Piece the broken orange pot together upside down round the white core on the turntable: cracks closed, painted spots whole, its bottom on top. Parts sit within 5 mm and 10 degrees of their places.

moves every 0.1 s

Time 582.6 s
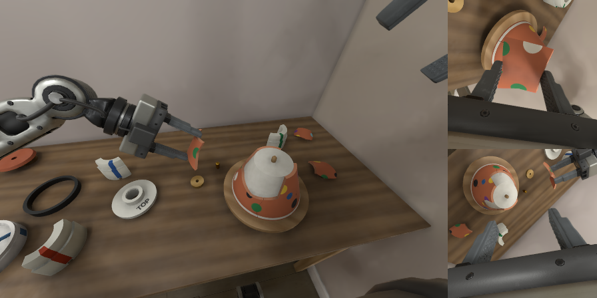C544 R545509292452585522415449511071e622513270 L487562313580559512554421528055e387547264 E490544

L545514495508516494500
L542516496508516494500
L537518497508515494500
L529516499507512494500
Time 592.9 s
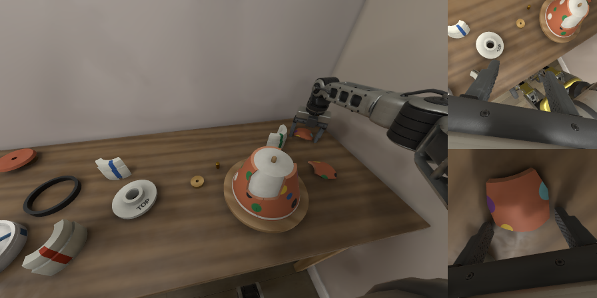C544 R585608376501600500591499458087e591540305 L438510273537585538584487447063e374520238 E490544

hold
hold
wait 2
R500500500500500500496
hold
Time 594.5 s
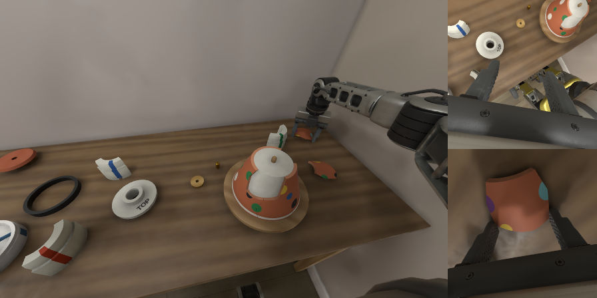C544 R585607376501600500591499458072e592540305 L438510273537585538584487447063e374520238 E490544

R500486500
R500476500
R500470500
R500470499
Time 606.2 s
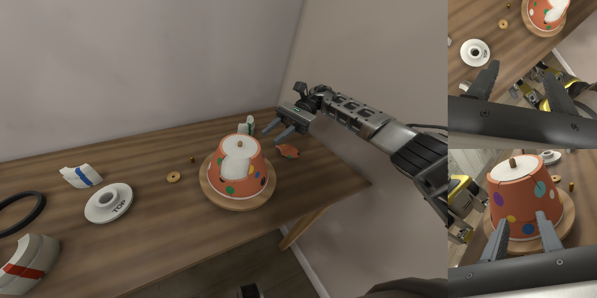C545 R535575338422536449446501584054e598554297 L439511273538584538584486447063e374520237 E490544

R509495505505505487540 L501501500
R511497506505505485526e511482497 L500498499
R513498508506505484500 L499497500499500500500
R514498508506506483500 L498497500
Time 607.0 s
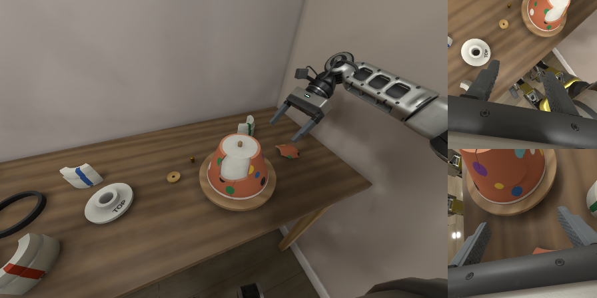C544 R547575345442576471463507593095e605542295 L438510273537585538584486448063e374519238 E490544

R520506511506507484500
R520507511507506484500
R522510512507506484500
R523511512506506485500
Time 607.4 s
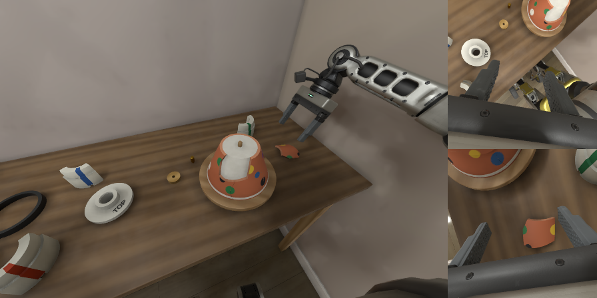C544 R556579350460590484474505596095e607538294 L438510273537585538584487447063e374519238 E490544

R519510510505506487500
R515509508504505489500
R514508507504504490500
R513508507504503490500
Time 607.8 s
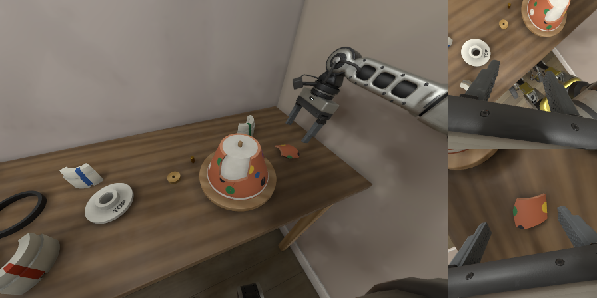C544 R563582354474596493482503598095e608537293 L438510273537585538584486447063e374519238 E490544

R511508506504503490500
R508506505503503491500
R505503502502502495500
R501501500501501498500
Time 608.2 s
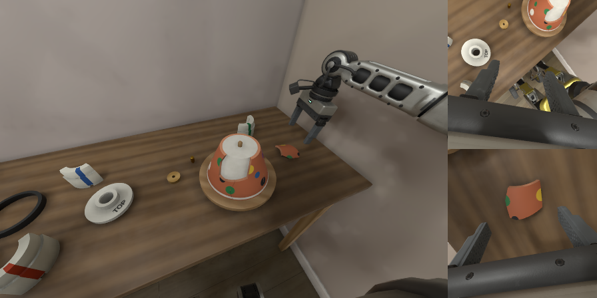C544 R566584356484599497485501599095e608537293 L438510273537585538584486447063e375519238 E490544

hold
hold
R504522501500501496493
R507544502501502491500
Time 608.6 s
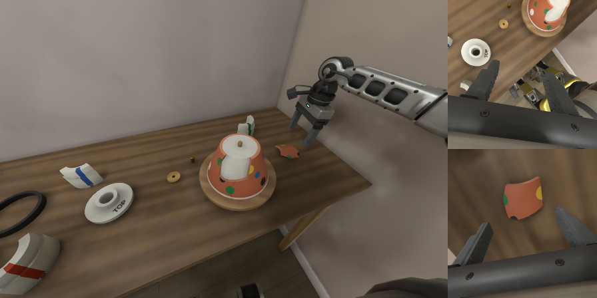C544 R567591356489599498487501599088e608538294 L438510273537585538584487447063e375519238 E490544

R506547501501503490500
R503536501501503491500
R501525500501502494500
R500516500
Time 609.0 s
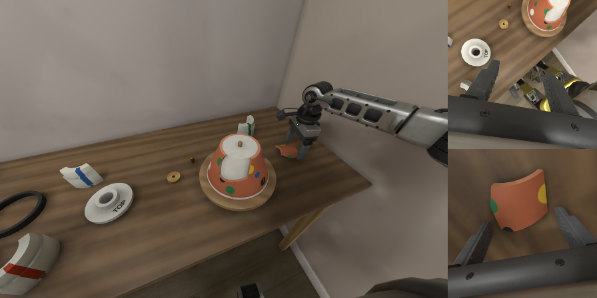C544 R568604356500600499490501600088e605543295 L438510273537585538584486447063e375519238 E490544

R501509500
R501505500
hold
hold
hold
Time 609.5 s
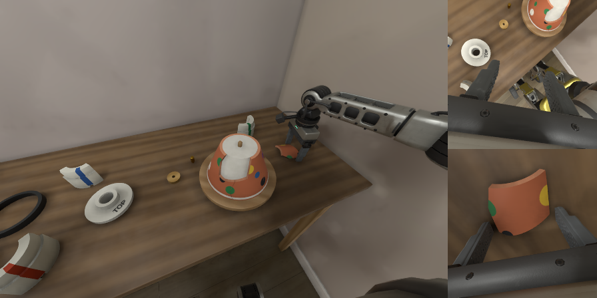C544 R569607356500600500490500600088e605544295 L438510273537585538584486447063e374519238 E490544

R500500500500500500496
hold
R500500500500500500496
hold
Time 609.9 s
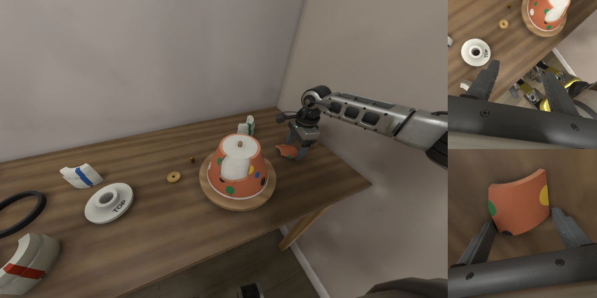C544 R569607356500600500490500600080e605544295 L438510273537585538584486447063e374519238 E490544

R499500500500500500496
hold
R500500500500500500496
hold
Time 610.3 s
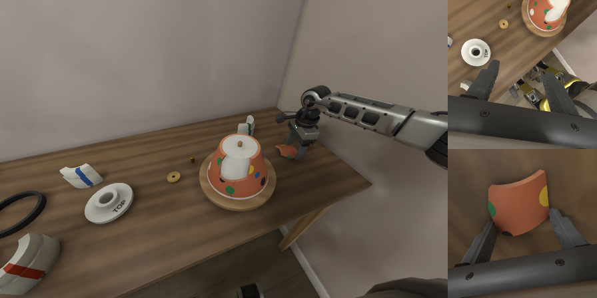C544 R568607356500600500490500600073e605544295 L438510273537585538584486447063e374519238 E490544

R500500500500500500496
hold
R500497500
R500494500
R500486500
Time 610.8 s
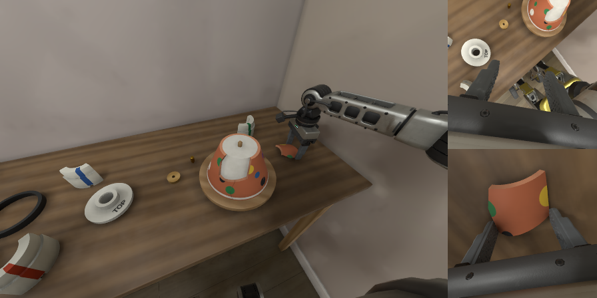C544 R568606356500600500490500600073e605543295 L438510273537585538584486447063e374519238 E490544

R500477500
R500471500
R500470500e501486502
R500477500
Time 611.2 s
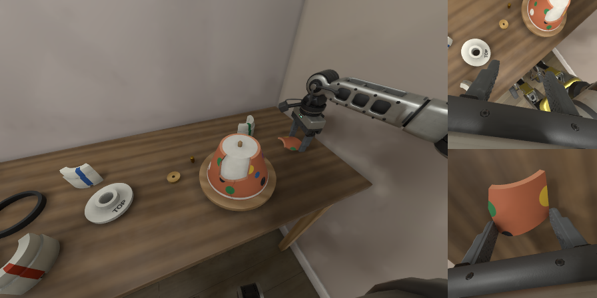C544 R568595356500600500490500600073e606539295 L438510273537585538584487447063e374519238 E490544

R500489500
hold
hold
R496490500502504503500
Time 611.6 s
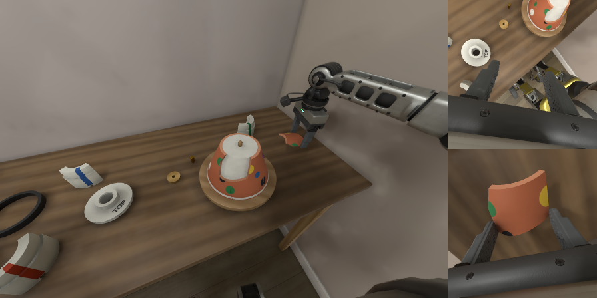C544 R568592356500600500490500600073e606538295 L438510273537585538584486448063e375519238 E490544

R490480499505508505500
R484473498507512506500
R479470497508514508500
R474469496508514508500
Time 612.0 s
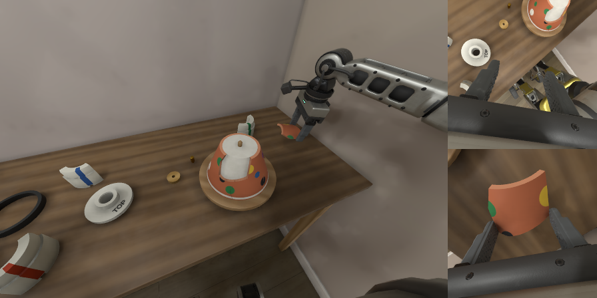C544 R562581355491599510507491599073e609535292 L438510273537585538584486447063e375519238 E490544

R471470494507514508500
R467472492507514508500
R464473491507515509500
R461475491507515509500
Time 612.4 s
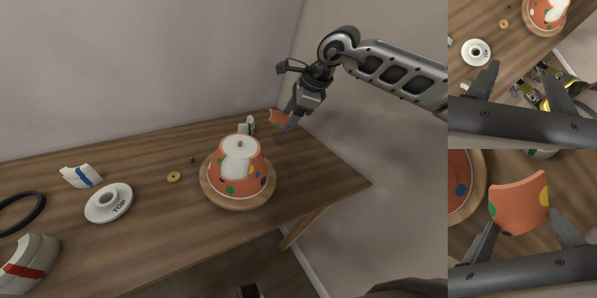C544 R548569352483596524530482594073e609533292 L438510273537585538584486447063e375519238 E490544

R459477490507514508500
R456478489507514508500
R454480488507515509500
R453483487506515509500e478493518
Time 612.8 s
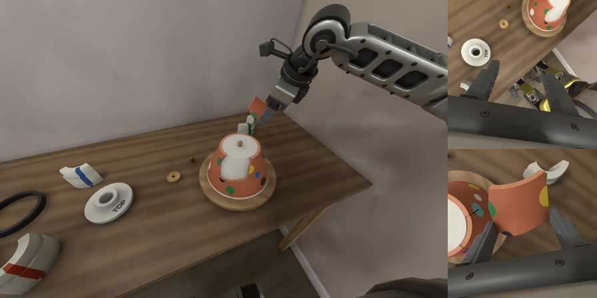C544 R529559347479590538552478583073e603531298 L438510273537585538584487447063e375519238 E490544

R452485487506515509500e473492520
R451488487507515509500e466494522
R451490488507515508500e463494522
R452493488507514509500
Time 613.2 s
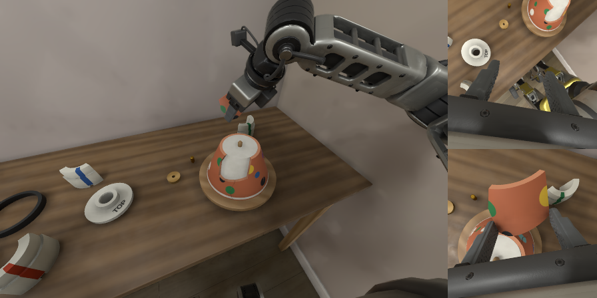C544 R508554342478583551571478567073e589528307 L438510273537585538584487447063e375519238 E490544

R453497488507514509500
R460499490506512507500
R470501493504509505500
R484501496502505504500
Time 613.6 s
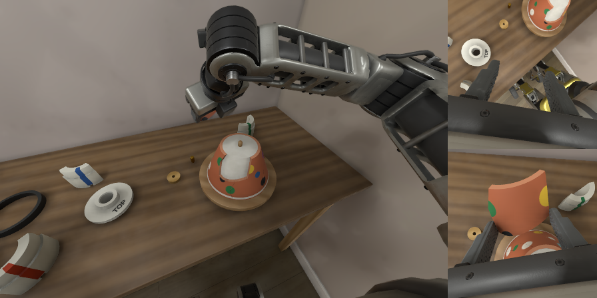C544 R492553338479576561583480553073e572527313 L438510273537585538584486448063e375519238 E490544

R496501499501502502500
R501500500
hold
B499500499
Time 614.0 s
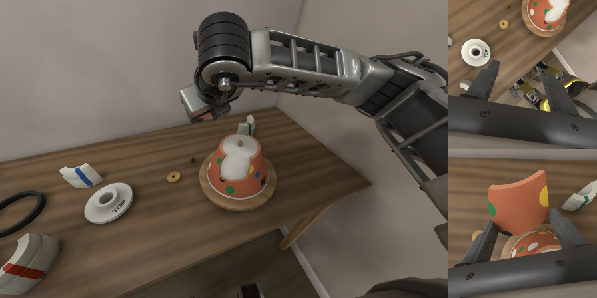C544 R490553337479575563585482550073e571528313 L438510273537585538584486447063e375519238 E490544

B492500491
B478500475
B463501458
R502498497 L502499497500501500500 B451503445
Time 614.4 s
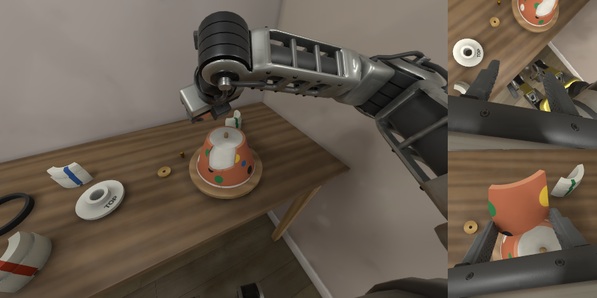C545 R490553337479575563585482550073e568527317 L438510273537585537584486447063e374519238 E490544

B445503437
L500500500 B443503435
R501500500 B447503439
R501500500500501499500 B455503448
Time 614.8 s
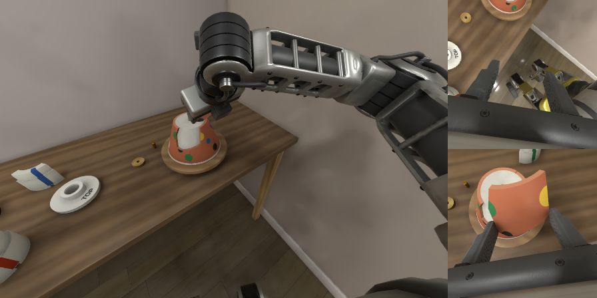C544 R490553337479575563585482550073e568528317 L438510273538585537584486447063e373519239 E490544

R499500501 B467502461
B482501479
R498501502
L498501501500499500500
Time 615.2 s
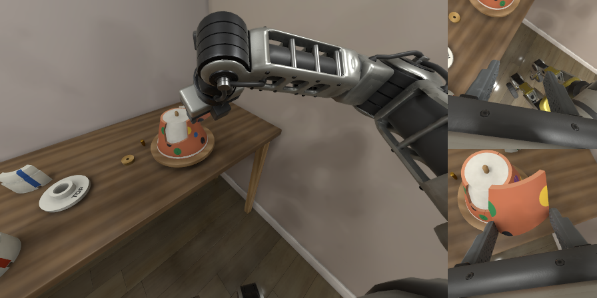C544 R490553337480575563585481549073e570527314 L438510273538585537584486447063e374519239 E490544

hold
R500499499 L500499499500500500500
R500499499500499501500
hold
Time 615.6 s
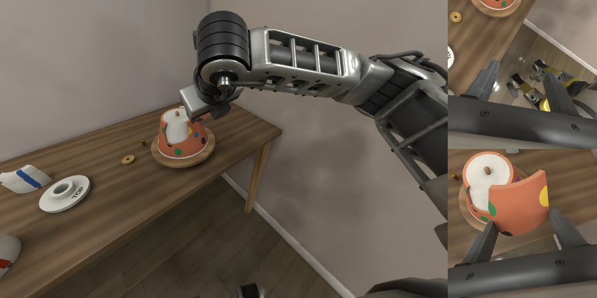C544 R490553337479575563585482550073e570527313 L438510273537585537584486447063e375519238 E490544

R500500500500500500500
hold
hold
hold
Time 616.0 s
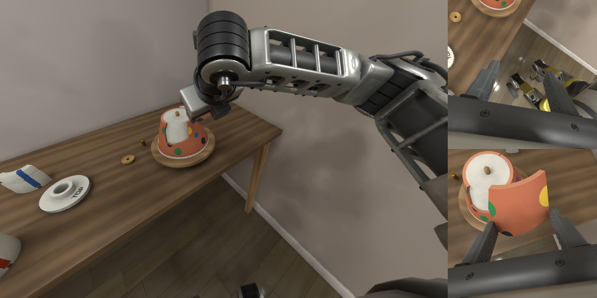C544 R490553337480575563585481549073e570527313 L438510273537585537584486447063e375519238 E490544

R491509500503504503500
R480519499506508505500
R471526497508512507500
R467528495509514508500e458510503
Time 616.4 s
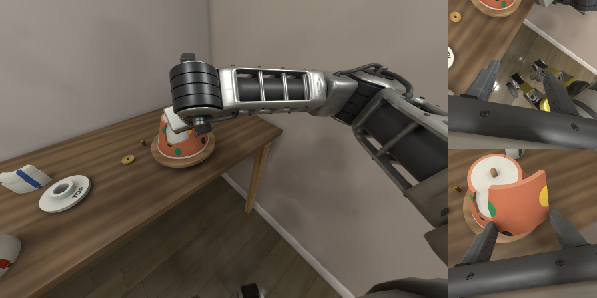C544 R480562336483568572592485536073e562532315 L438510273537585537584486447063e375519238 E490544

R467530494510514508500e452498500
R468529495510514508500e451493497
R472526499510514509500e454494494
R477523502509513509500e457495491
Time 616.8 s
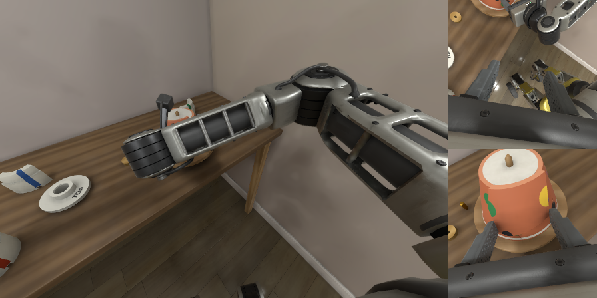C544 R468574335493554584599493513073e541530313 L438510273537585537584486447063e375519238 E490544

R484518505508511507500e466496491
R490512506506509505500e475496492
R496506504503505503500e488499496
Re497501499
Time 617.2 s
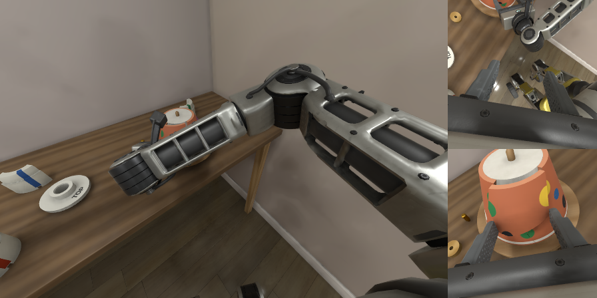C544 R464579337499547588600499502073e529530310 L438510273537585537584486447063e375519238 E490544

hold
R501500500500500500500
R500500500 L501501502500499500460
Re498495499 L506505513499496498460
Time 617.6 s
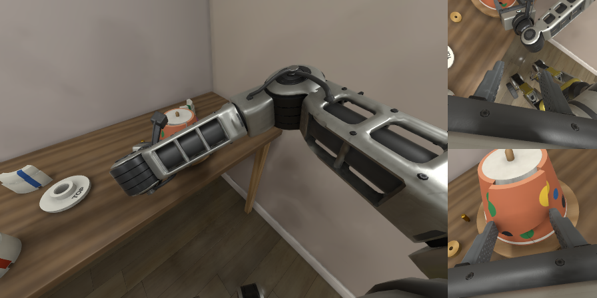C544 R464579337499547588600499502073e530530310 L439510274537585538585486448036e375519238 E490544

R500501500 L513509525498492497460
L519509537496490497477
L523505543495491498500
L524503545495492499500
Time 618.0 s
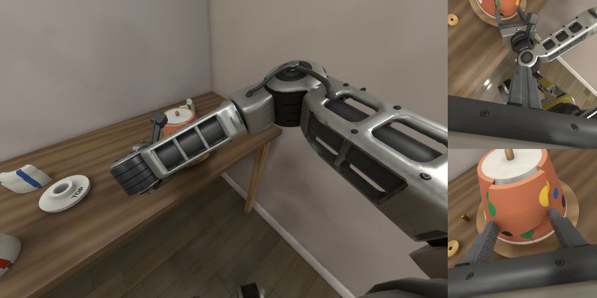C544 R464579337499547588600499502073e529528310 L447513290535586537590480461000e379518250 E490544

L523502546494492500500e520484532
L522502546493493500500e523482530
L522502545492494501500e527482531
L522505545491494503500e529481529
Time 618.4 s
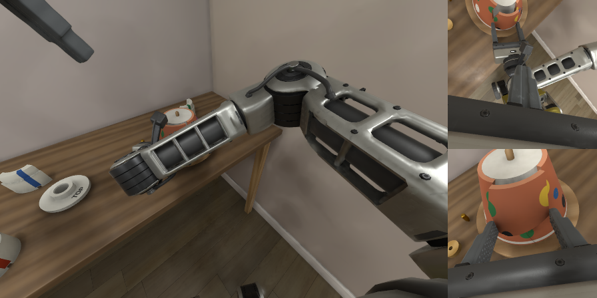C544 R464579337499547588600499502073e529528310 L456514307532590531593477471000e389511265 E490544

L520508545490494504500e532483528
L518513544489495505500e534485526
L516518542488495506500e536486524
L511519534489496505500e532492521
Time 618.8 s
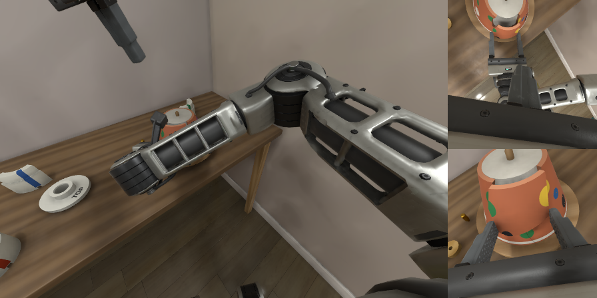C544 R464579337499547588600499502073e529528310 L464520326523596517596480482000e404504276 E490544

L507520524490497505500e526495515
L503522518491497505500e522495511
L502524516491498506500e521500511
L500531514490498507500e521506513
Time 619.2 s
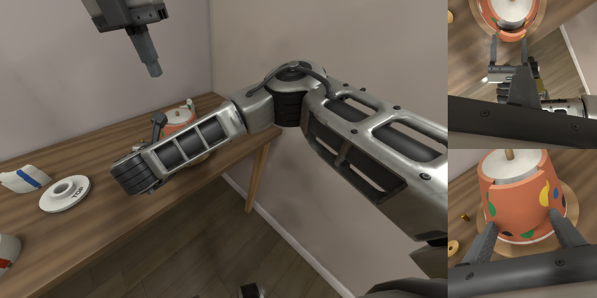C544 R464579337499547588600499502073e529528310 L466531335513599501599487489000e415503282 E490544

L497539511488498508500e520507512
L494543507488498508500e517510511
L493542503489499507500
L493537500491499506500
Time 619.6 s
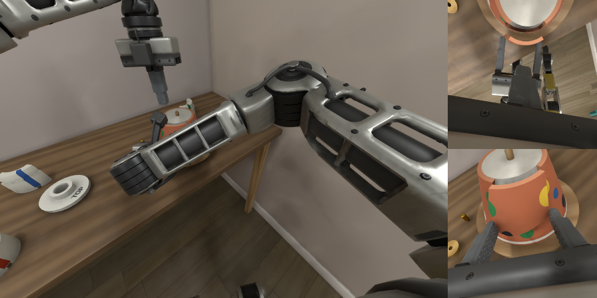C544 R464579337498547588600499502073e529528310 L463549338502599484600497493000e422507287 E490544

L493528499493499505500e506509505
L496515499
L499504499499500501500
hold
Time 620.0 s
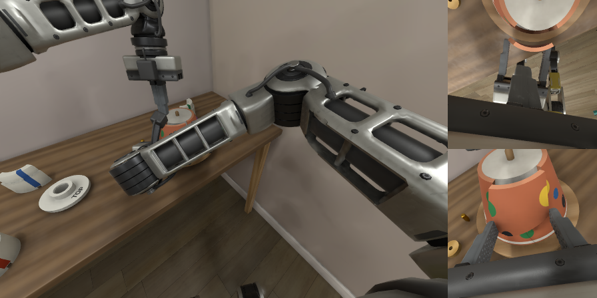C544 R464579337498547588600499502073e529528310 L462554337499598479600500494000e424510289 E490544

hold
R500503506501500500506e496492498 L500512501
R499506512501500501500e497487498 L500525502
R499506512 L499538501
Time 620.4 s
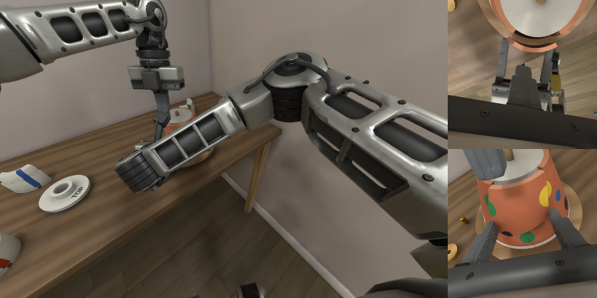C544 R464580340498546589600499502073e528526310 L462562338499598479600500494000e423513289 E490544

R500504510 L499544500
R500502507 L500541499
R500501504 L500530499
R500501501 L500519500501500500500
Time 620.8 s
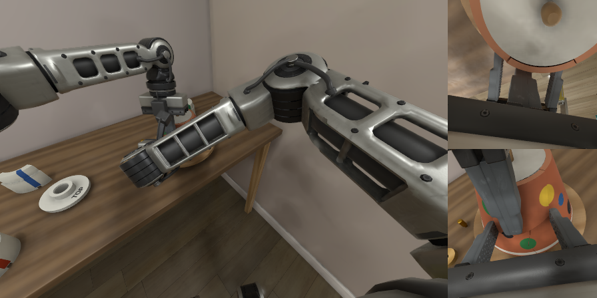C544 R464581343498547588600500502073e529526310 L462577338499598479600500494000e421520290 E490544

R500501500 L500511501
L500505502
L500502502
hold
hold
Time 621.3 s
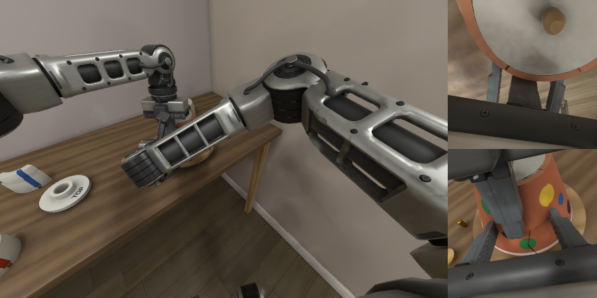C544 R464581343498546589600499502073e529526310 L462579338499598479600500494000e421522291 E490544

R499500499500500500510
R500500499500500500505
hold
hold
